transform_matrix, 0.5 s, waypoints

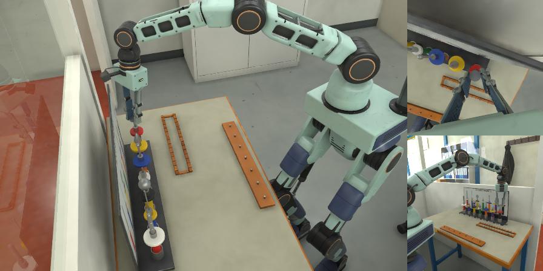R 604 -389 174, 14 3 -99, 25 -97 0, 28. Base. Camera 922 559 946, -39 -63 -67, -83 56 -4
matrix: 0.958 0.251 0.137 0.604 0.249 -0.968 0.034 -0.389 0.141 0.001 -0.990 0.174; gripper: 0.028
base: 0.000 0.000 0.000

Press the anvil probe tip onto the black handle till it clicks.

matrix: 0.959 0.251 0.135 0.604 0.248 -0.968 0.035 -0.389 0.139 0.000 -0.990 0.171; gripper: 0.001
